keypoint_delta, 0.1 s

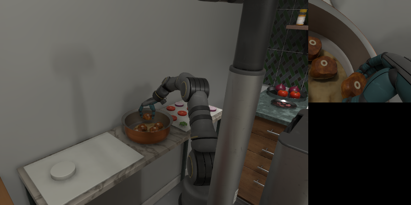R -25 525 1029, -1 100 0, -97 -1 25, 44, tips 12 10 105, 18 67 105, 3 66 106. Base. Camera 586, 1 40 92, 100 -2 0

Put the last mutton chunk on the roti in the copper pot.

R500528500486501504515501496t500506499i499498500m500497500 B500500500
